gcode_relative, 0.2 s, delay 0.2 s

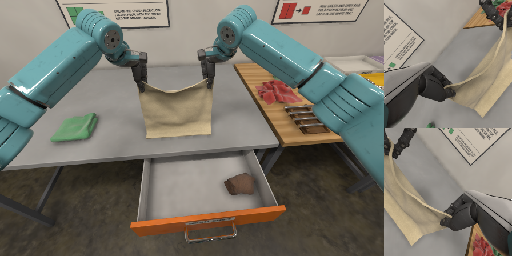R 661 -116 1043, -2 0 -100, 98 21 -3, 0, tips 15 38 125, 22 49 125, 4 47 123. L 661 111 1043, -2 0 -100, -98 20 2, 0, tips 17 -41 125, 22 -51 126, 4 -48 125. Base. Head -6 46. Camera 155 -8 1348, 69 -7 -72, -10 -99 0

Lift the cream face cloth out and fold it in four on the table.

T1 G91 G1 X10.3 Y-0.1 Z-12.8
T2 G91 G1 X10.2 Y-0.1 Z-14.2
